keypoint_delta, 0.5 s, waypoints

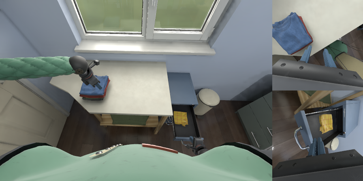R 435 979 177, 2 76 65, 2 -65 76, 4. L -242 611 429, 16 98 12, 68 -2 -73, 40. Base. Head 0 57. Camera 1638, 0 84 54, 100 0 0

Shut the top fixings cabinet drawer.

R501514468502485519502488510 L500500500 B500500500 E500500
